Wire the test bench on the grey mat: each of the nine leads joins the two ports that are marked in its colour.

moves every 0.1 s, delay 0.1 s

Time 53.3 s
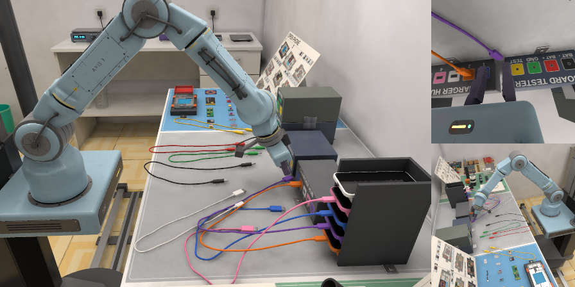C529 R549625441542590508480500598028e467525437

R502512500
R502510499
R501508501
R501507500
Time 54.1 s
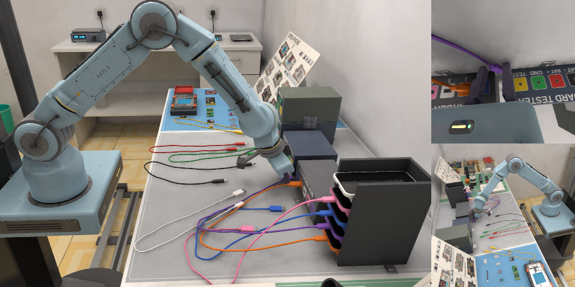C529 R550631441542590509478500598028e470528435

hold
hold
hold
hold
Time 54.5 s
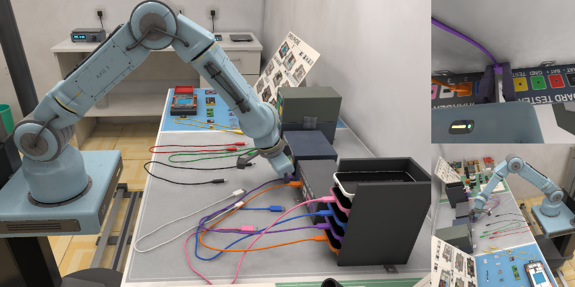C529 R550631441542590510477500597016e470528435

hold
hold
hold
R491495499
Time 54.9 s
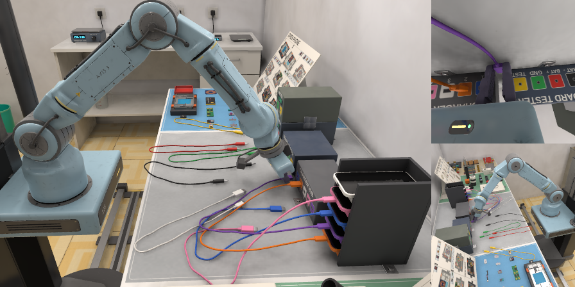C529 R550631441542590510477500597015e470528435

R484485498
R485469496500501500500
R490459494500502500500
R492455492500503500500
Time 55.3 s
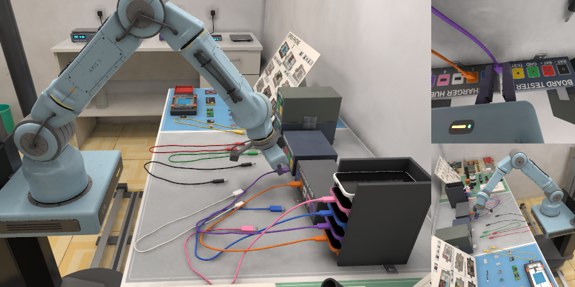C529 R545622439542590509478500598015e464522435

R492454487500504500500
R493460478500505500500
R494468468500505500500
R495480459500505500500e490492488
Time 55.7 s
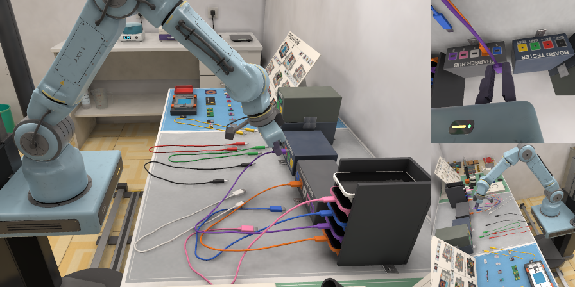C529 R541603430543590506485500599015e451512434

R495491455500505501500
R497498453500505500500
R499505453500504500500
R505518462500503500500
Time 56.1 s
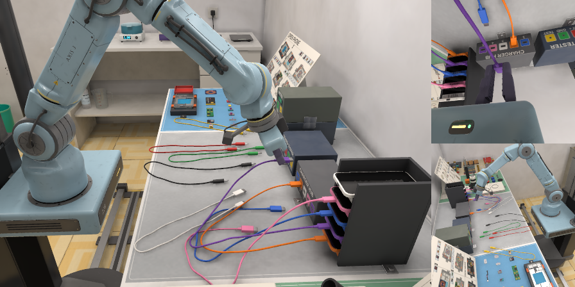C529 R540600412543590503492500600015e451511428

R510530469500503500500
R512533480
R511529489
R507517496
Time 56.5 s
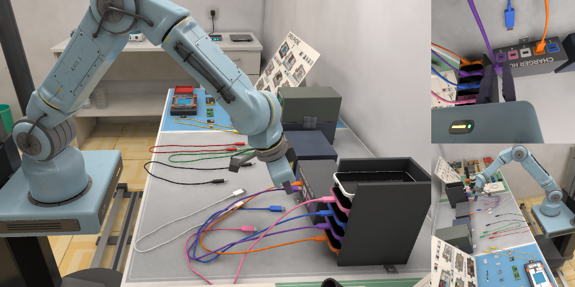C529 R544614400543590502495500600015e460519418

hold
hold
R500499500
hold
hold
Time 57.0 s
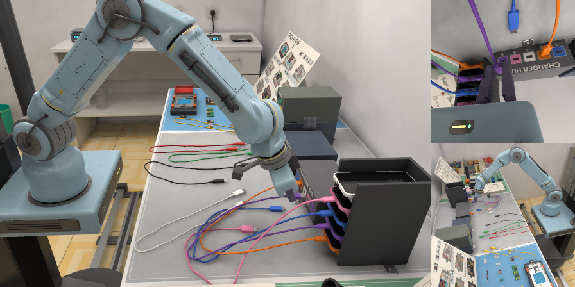C529 R545615400543590502495500600015e461520418

hold
R501506500
R503512500
R505516500
R504516500
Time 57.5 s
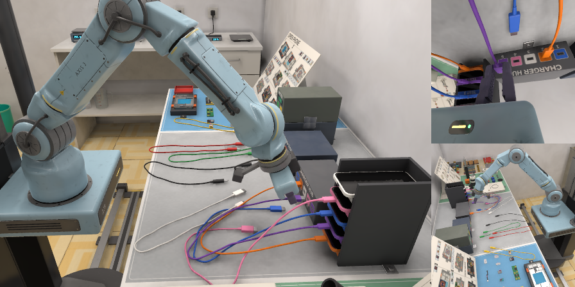C529 R546618400543590502495500600015e462522417

R504515500
R505511500
R506507501
R507503501
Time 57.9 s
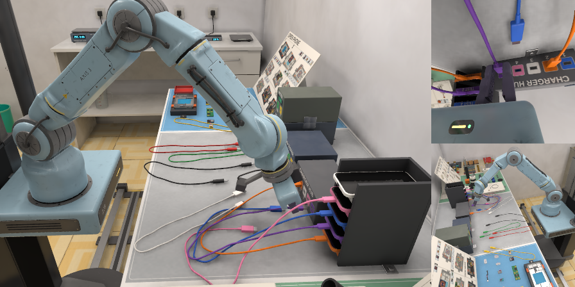C529 R548624400543590502495500600015e466526416

R506501500
R506500500
R507500500
R508500500
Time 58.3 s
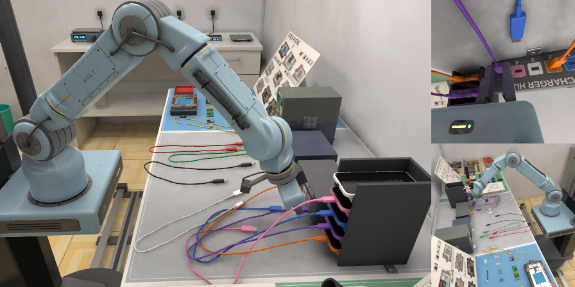C529 R551624400543590502495500600015e468528417

R508501501
R510501501
R512501501
R513501501
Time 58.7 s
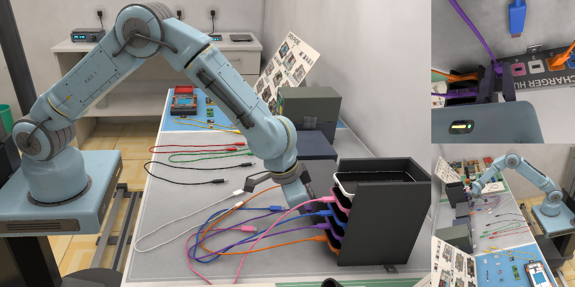C529 R552624400542591502495500600015e469529417

R511501500
R510501500
R504501500
R499501500
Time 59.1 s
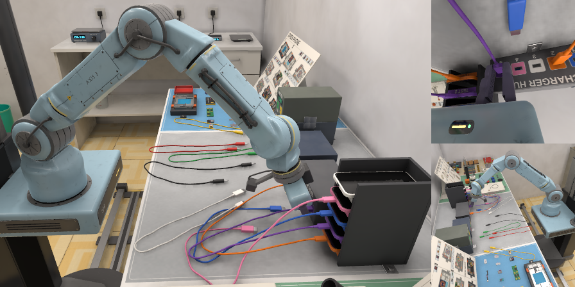C529 R553624400541591502496500600015e469529418

R498501500
hold
hold
R500500500500500500500
hold
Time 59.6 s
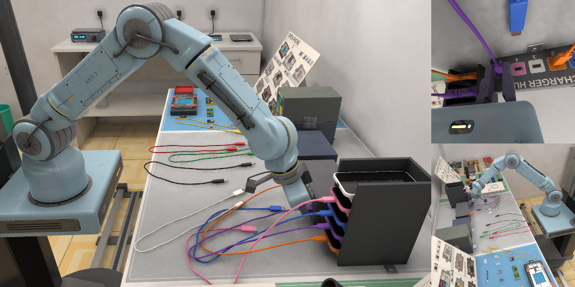C529 R553625400543590502495500600015e469529417

hold
hold
R500500500500500500510
R500500500500500500504
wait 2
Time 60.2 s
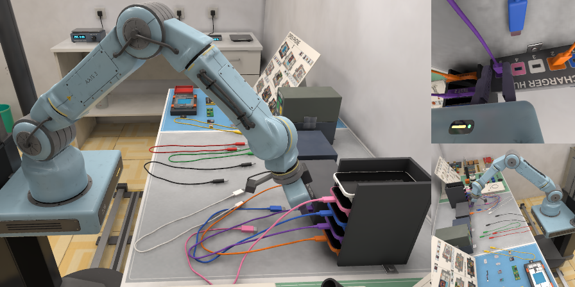C529 R553625400543590502495500600019e469529417

hold
hold
R492488500
R484477502500498500500
R473478506500492500500
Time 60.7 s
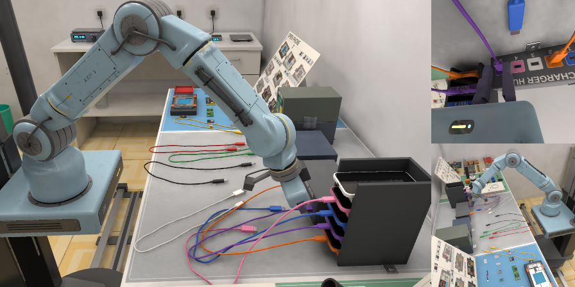C529 R550619401543590502494500600019e465525417

R467488509500485501500
R465495508500482500500
R468499508500482500500
R471502508500482501500
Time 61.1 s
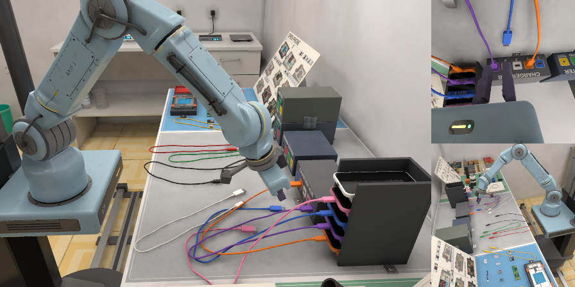C529 R535616404541590512470501596019e454517410

R472504508501482501500
R469505508501481500500
R466506508500482500500
R466507509500488500500
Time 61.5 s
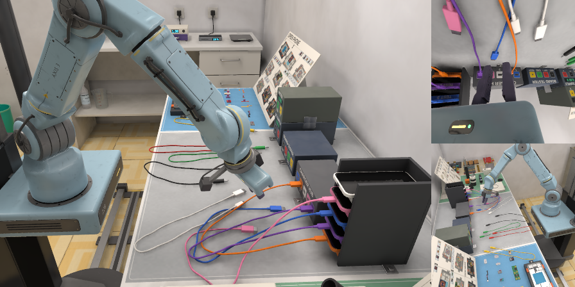C529 R522618407536590523446501584019e446515401

R468508510501493501500
R481504506501497501500
R493501502
hold
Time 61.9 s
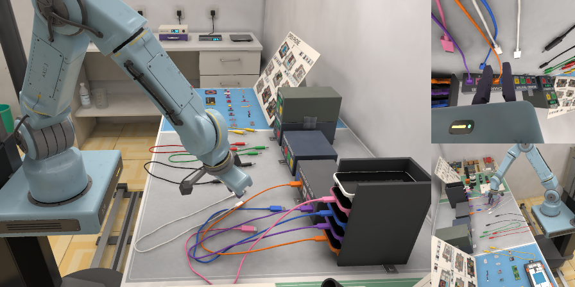C529 R513620410534591526440500580019e441513399

R500501500500500500500
hold
hold
hold
R506505503500496500481
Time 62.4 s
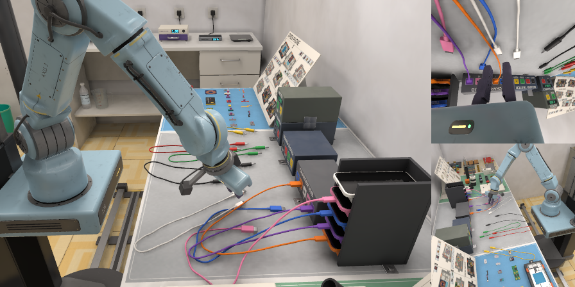C529 R513621410534591526440500580019e442513399

R512510507500493500500
R514514509500495500500
R512515509
R509514507
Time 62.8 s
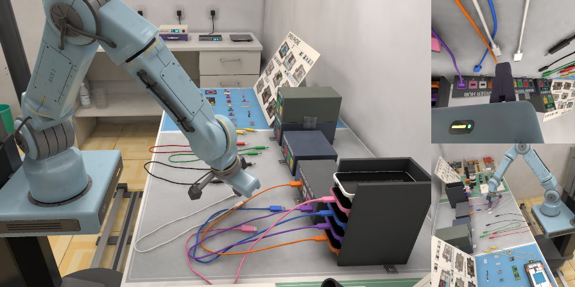C529 R518625413532591528435500576000e446517397

R506514505
R503509503
R501505502500500500517
hold
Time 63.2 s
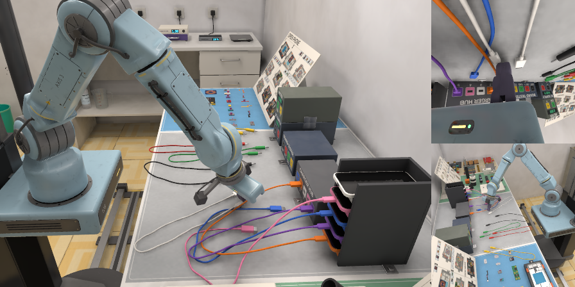C529 R520630415532591528435500576000e452521397

hold
hold
R498500499
R495502497
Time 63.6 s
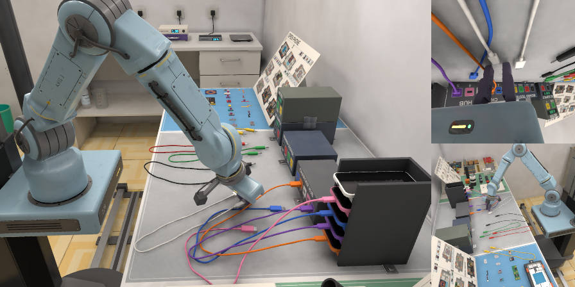C529 R520630415532591528435500576017e452521397

R493504494
R492504493
R491502493
R494501495
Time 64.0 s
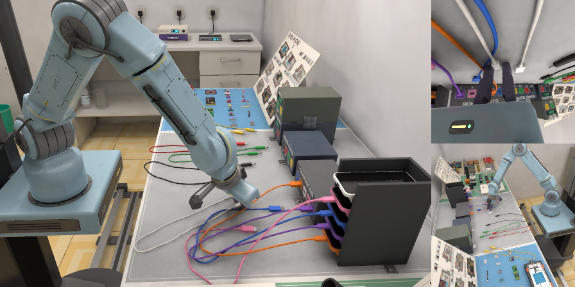C529 R516631412532591528435500576017e449521394

R497501497
hold
R499501499
R499501499500500500483
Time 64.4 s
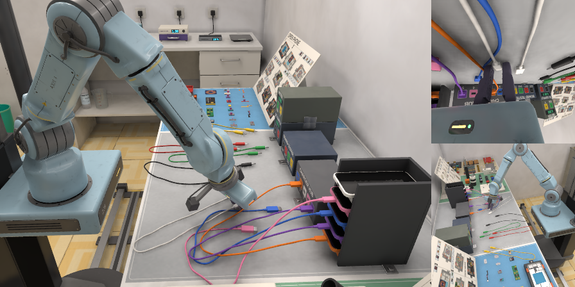C529 R515631411532590528435500576017e449521393

hold
R500501500
hold
hold
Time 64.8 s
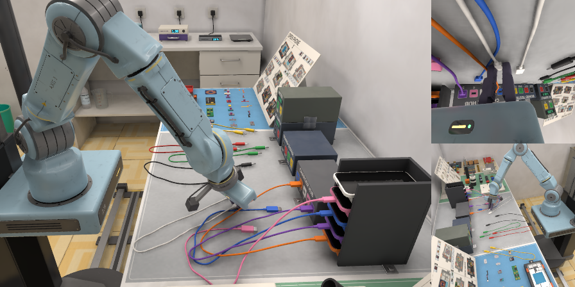C529 R515631411533590528435500576011e449521393

hold
hold
hold
R498487499
R498471497500501500500
